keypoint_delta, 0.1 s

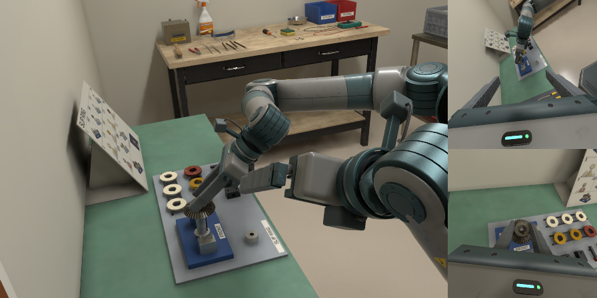R -109 551 792, -68 73 5, 7 0 100, 43. L 69 337 479, -33 56 75, 91 40 11, 128. Base. Camera 685, -4 47 88, 100 8 0

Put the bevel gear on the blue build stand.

R500506500501501509499501490 L500500500 B500500500
